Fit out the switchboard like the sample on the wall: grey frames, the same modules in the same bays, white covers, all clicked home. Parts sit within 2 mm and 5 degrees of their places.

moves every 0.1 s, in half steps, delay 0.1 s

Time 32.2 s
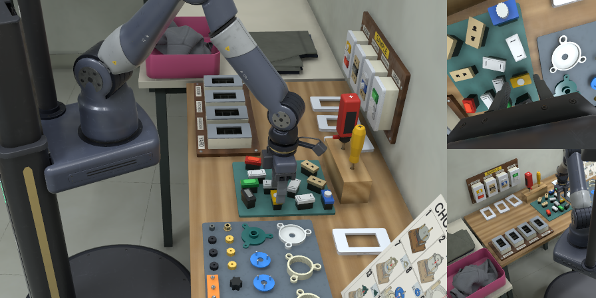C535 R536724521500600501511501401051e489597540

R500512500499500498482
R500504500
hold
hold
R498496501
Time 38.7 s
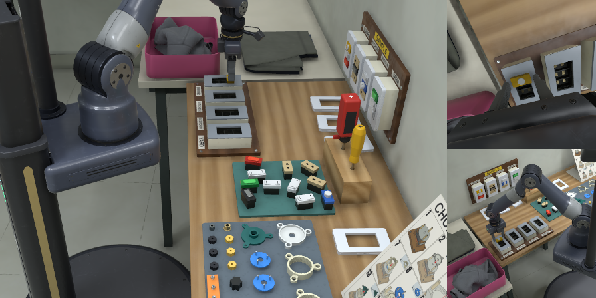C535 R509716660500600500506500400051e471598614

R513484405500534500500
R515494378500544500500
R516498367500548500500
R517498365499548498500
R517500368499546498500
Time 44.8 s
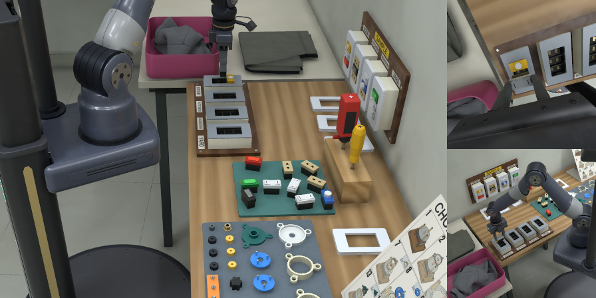C535 R503711661500600500505500400043e465594612

hold
R500500497
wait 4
R499498496
R501498494
hold
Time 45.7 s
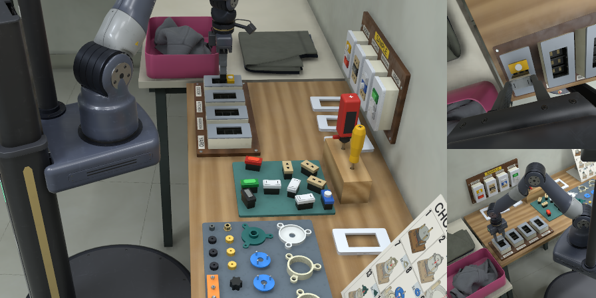C535 R503712661501600500506500400043e466595612

hold
hold
R499504498
R500512500
R500518500
R499520498
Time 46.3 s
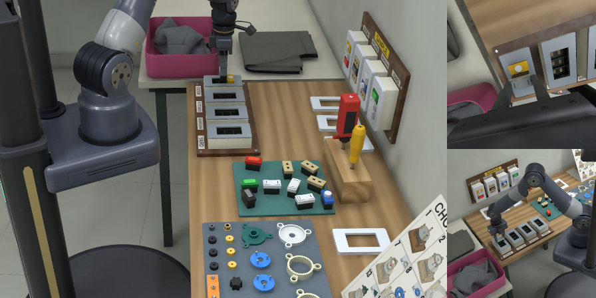C535 R503714661501600500506500400043e467595613

R499520496
R500520497
R500520497
R500524497
R500526497
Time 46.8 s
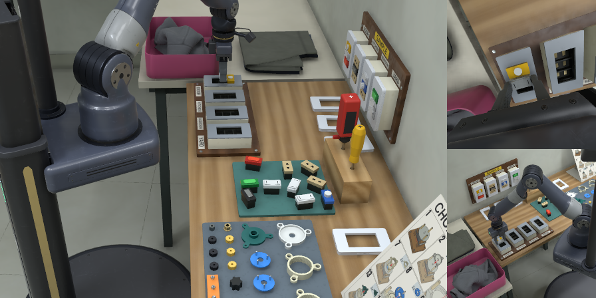C535 R503719661500600500506500400043e468598615

R500530497
R500524497
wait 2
R500512497
R500502497500500500510
R500500497500500500508
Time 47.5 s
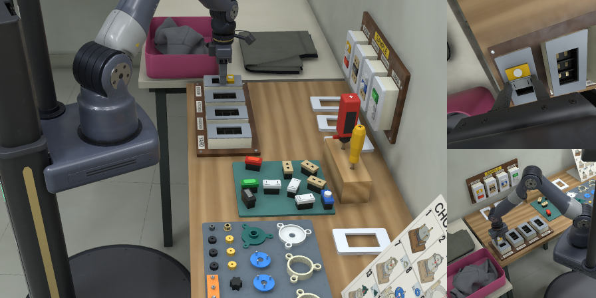C535 R503721661501600500506500400043e469599616

hold
hold
R500494497
R500474497
R501454492501498502500
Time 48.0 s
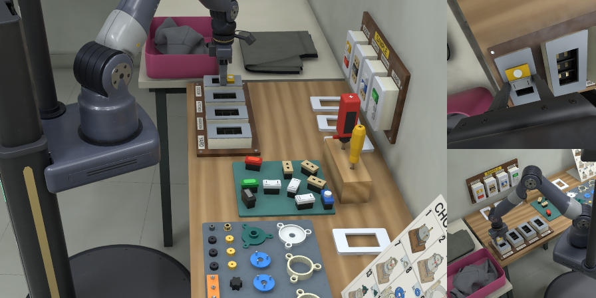C535 R503721661500600500506500400051e469599616

R505456468501488502500
R511470437500478500500
R519484402500466500500
R523494376500456500503
R526498369500454500500
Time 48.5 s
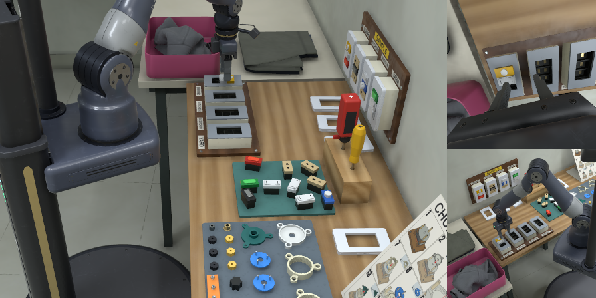C535 R506712648500600500522500402051e467591606

R526500369500454500500
R526500366500452500500
R526500363500450500500
R524500367500452500500
R526500366500452500500
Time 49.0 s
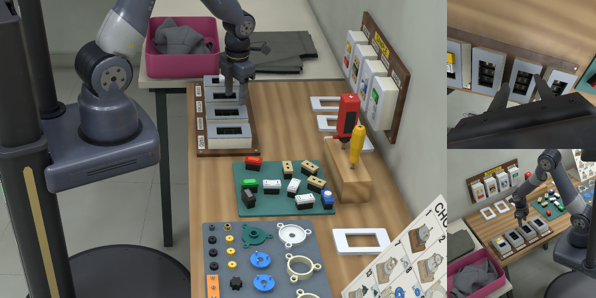C535 R513712611500600501562501422054e471584587

R527498368499452498500
R527500368499452498500
R527500368499452498500
R525504372497454500500
R522520393497462500500
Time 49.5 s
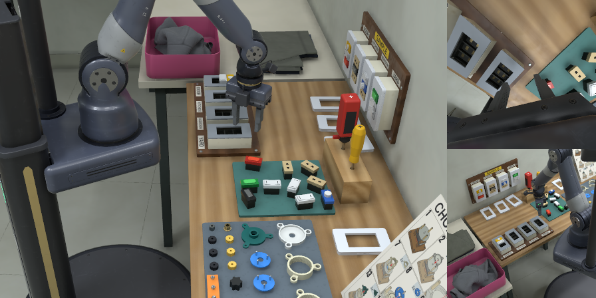C535 R519712579500600501588501453054e474583569

R515538423500472500500
R509540460500486500500
R504534486
R502522499
R500510500
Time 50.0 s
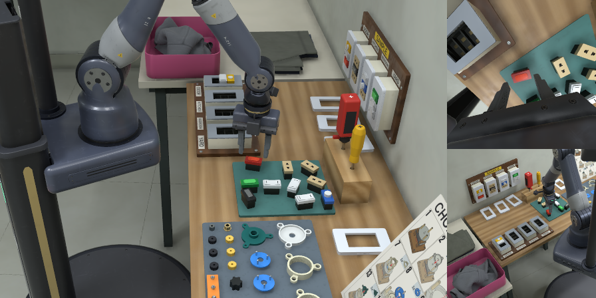C535 R523721558500600501597501477054e482588560

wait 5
R498500501
hold
hold
hold
R501512502500498500500
